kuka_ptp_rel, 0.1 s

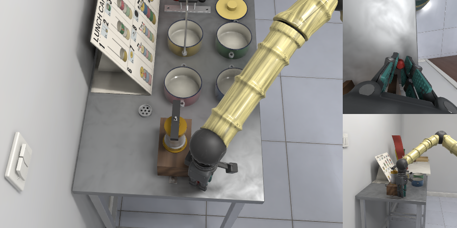R joints 131 43 44 117 -69 -65 79, 655 -200 22, 0 0 -100, 36 93 0, 18. Torso joints 477. Base. Camera 700 206 1157, 5 -47 -88, -99 -12 1

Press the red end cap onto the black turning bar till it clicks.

PTP_REL {A1 0.74, A2 -0.04, A3 0.18, A4 -0.34, A5 0.91, A6 -0.66, A7 -0.54}
GRIP(0.0)
